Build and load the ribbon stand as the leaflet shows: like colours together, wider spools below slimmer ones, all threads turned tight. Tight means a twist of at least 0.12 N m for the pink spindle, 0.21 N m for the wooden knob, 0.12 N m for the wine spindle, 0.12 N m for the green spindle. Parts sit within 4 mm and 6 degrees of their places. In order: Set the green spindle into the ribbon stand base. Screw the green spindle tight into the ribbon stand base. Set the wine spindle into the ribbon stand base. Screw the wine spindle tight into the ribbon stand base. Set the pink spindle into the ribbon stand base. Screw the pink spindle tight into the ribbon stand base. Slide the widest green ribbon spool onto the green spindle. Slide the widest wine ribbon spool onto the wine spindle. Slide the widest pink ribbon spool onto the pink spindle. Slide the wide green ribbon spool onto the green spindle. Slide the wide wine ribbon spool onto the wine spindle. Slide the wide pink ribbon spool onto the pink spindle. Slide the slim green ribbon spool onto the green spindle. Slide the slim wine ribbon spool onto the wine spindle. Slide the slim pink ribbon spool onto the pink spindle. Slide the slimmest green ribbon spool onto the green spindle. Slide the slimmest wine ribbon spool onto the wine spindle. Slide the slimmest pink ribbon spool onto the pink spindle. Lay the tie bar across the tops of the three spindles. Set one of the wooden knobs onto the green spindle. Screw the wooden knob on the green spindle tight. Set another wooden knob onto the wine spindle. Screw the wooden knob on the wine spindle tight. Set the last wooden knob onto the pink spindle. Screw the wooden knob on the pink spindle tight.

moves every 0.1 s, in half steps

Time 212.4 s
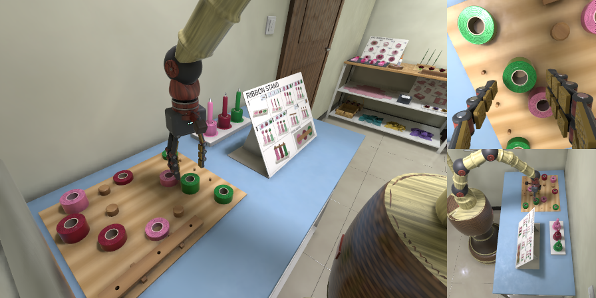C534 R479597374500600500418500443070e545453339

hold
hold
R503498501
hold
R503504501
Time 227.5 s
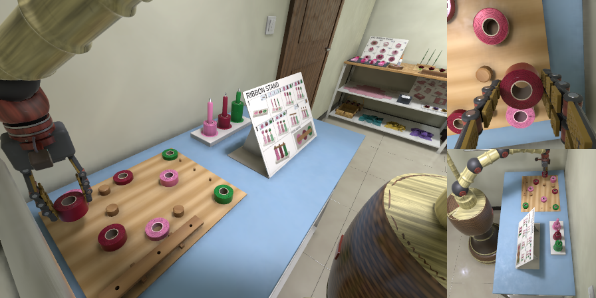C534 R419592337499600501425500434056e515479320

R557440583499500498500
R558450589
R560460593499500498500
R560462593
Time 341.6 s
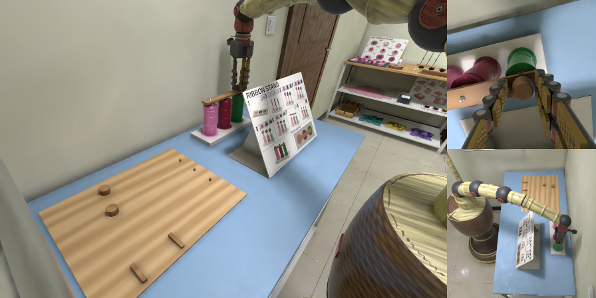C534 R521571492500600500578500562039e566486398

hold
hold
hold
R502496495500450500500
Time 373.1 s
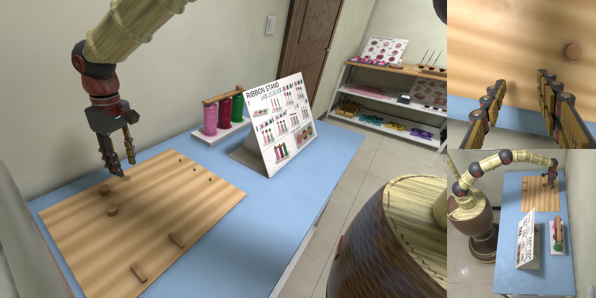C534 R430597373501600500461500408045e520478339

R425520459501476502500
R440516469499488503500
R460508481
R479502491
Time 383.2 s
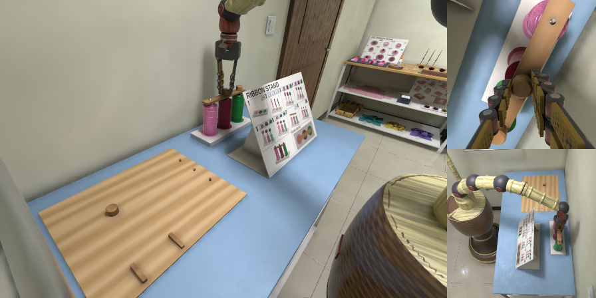C534 R506571474500600500406500534028e560474387

R500498496500626500500
R500498496500626500500
R500498496500626500500
R500498496500626500500
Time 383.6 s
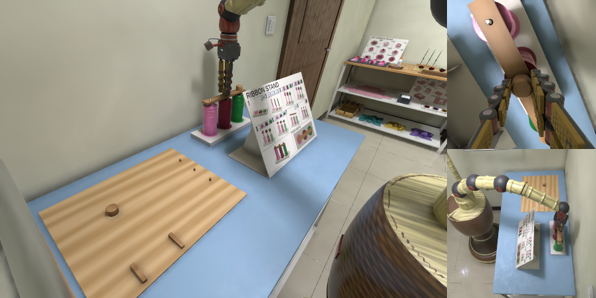C534 R506571474500600500467500594028e560474387

R500498496500626500500
R501498497500628500510
R501498497500628500500
R501498497500618500500
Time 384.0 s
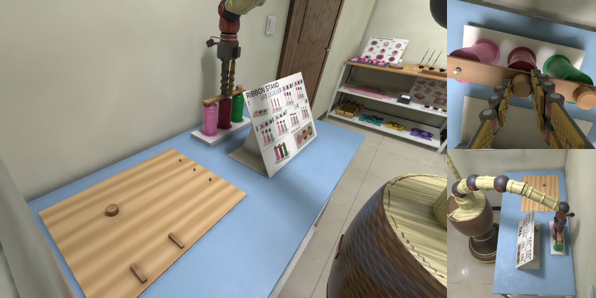C534 R506571474500600500553500585029e560475387

R501498497500576500500
R501496497500532500500
hold
hold
hold
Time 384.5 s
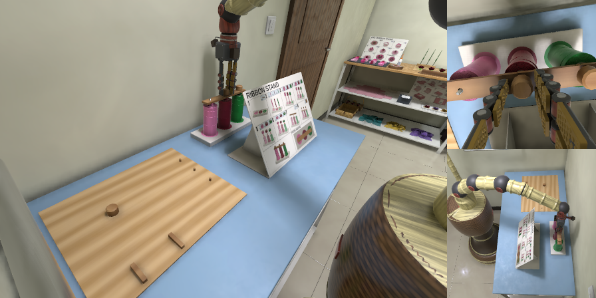C534 R506571474500600499572500570038e560475387

hold
R501496497500450500500
R500496496500400500500
R500496496501374502500
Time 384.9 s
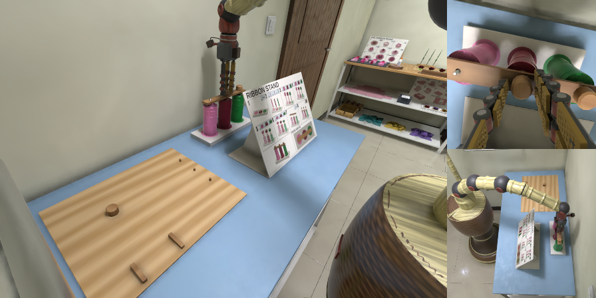C534 R505571474500600499535500594038e560475387

R502494495501374502500
R503494496500374500500
R504496498500374500500
R501498497500374500500
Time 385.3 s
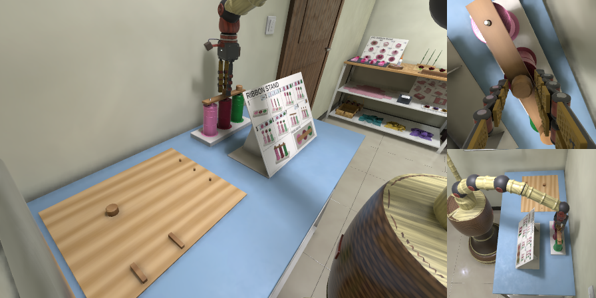C534 R506571474500600500449500586038e560475387

R501496497501374502500
R501494497500374500500
R503496496500374500500
R503498496500374500500
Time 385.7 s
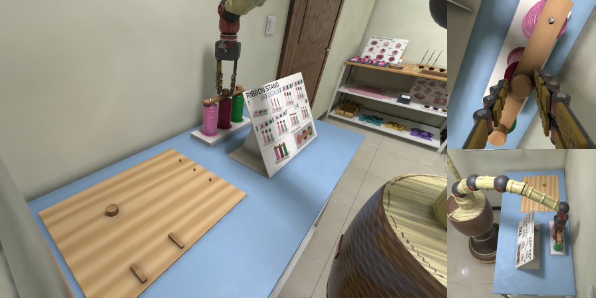C534 R506571474500600500401500514038e560475387

R501496497500372500500
R501494497500372500500
R500496496500374500500
R502496495500374500500
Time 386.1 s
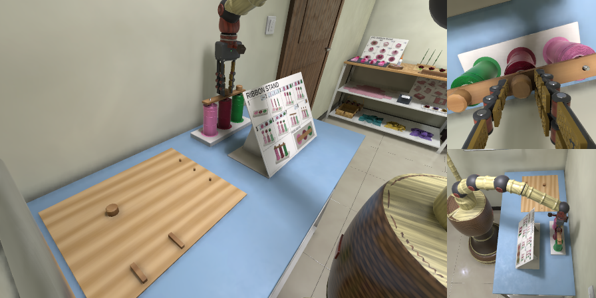C534 R506571474500600500427500431038e560475387

R503496496500374500500
R501496497500374500500
R501496497500374500500
R500496496500374500500
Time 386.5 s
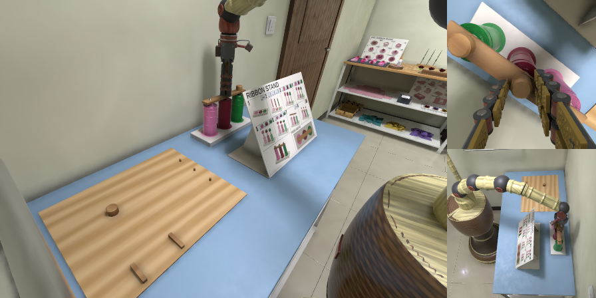C534 R506571474500600500508500400038e560475387

R501496497500374500500
R501496497498374501500
R501496497498374501500
R503496496501374502500
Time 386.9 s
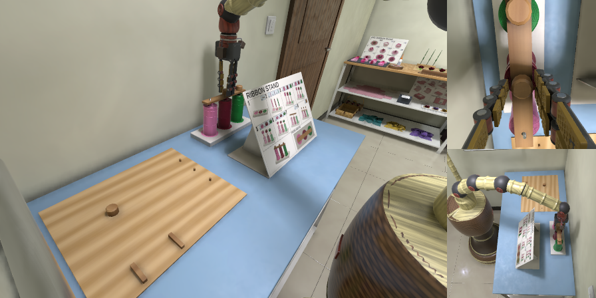C534 R506571474500600499583499444038e560475387

R502496495501374502483
R502494495501374502500
R500494496500382500500
R501496497500422500500
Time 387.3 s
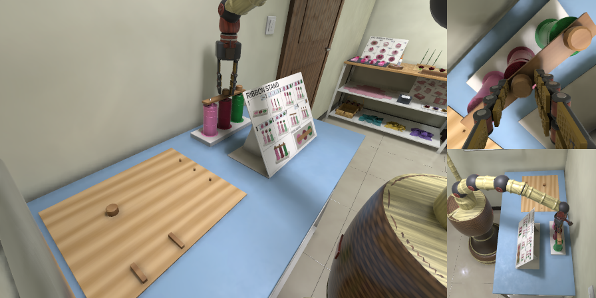C534 R506571474500600500597500525038e560474387

hold
hold
hold
hold
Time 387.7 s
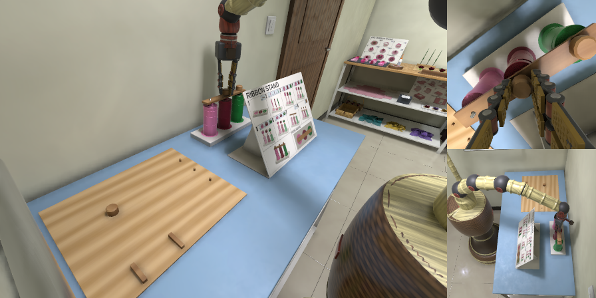C534 R506571474500600500595500530028e560475387

hold
hold
R503494496500500500490
hold
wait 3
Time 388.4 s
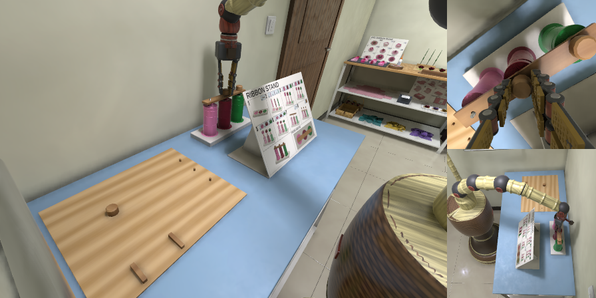C534 R506571474500600500595500530028e560474387

hold
hold
R503494496502550499500
R503494496502600499500
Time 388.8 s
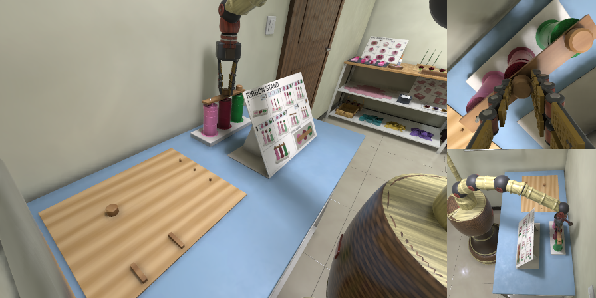C534 R506571474500600500600500508028e560474387

R503494496500624500500
R502494495499624498500
R502494495499626498500
R502494495499626498500
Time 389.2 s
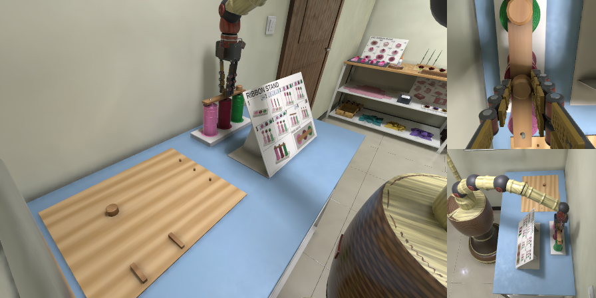C534 R506571474499600500569501428028e560474387

R502494495499626498500
R502494495499626498500
R502494495499628498500
R502494495499628498500
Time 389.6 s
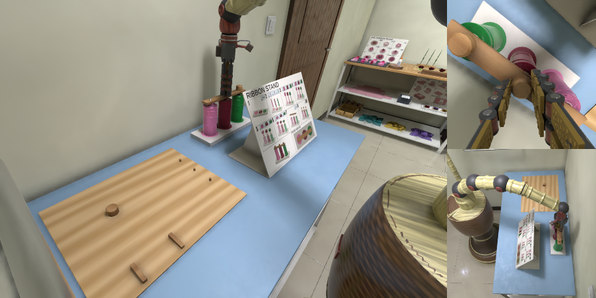C534 R506571474500600501487501401028e560474387

R500494496499626498500
R500494496498626501500
R500494496500626500500
R500494496500626500500
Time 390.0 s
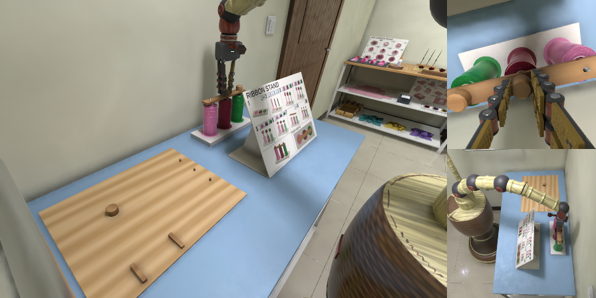C534 R506571474501600500415501448028e560474387

R500494496500626500500
R501494497501628502500
R501494497501628502500
R501494497500626500500
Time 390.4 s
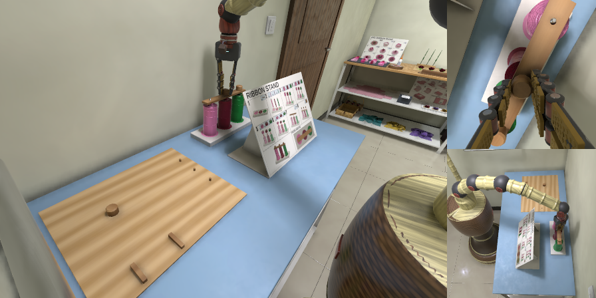C534 R506571474500600500406500534028e560474387

R501494497500626500500
R501494497500626500500
R501494497502626499500
R501494497502626499500
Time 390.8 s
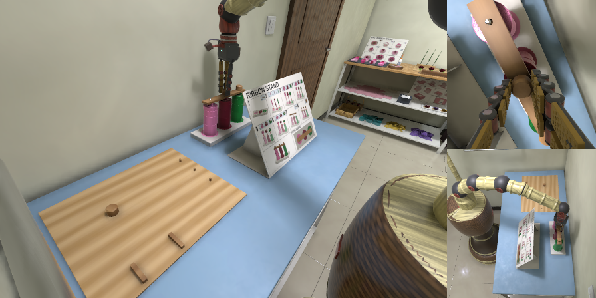C534 R506571474500600499467501594028e560475387

R501494497502628499500
R503494496502628499510
R503494496502626499500
R503494496502618499500
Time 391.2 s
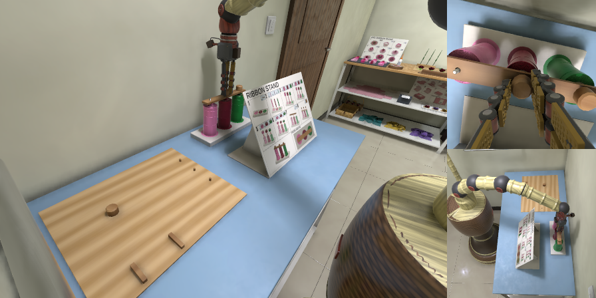C534 R506571474500600499553501585029e560475387

R503494496502576499500
R500496496502532499500
R500498496
hold
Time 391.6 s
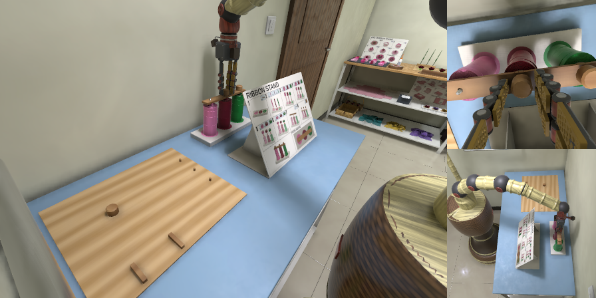C534 R506571474500600500572500570038e560474387

hold
hold
R503496496500450500500
R501496497500400500500
R501496497500374500500
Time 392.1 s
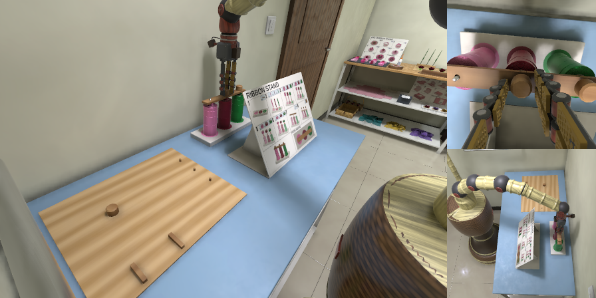C534 R506571474500600500545500589038e560475387

R500496496500374500500
R502496495498374501500
R502496495498374501500
R501496497501374502500
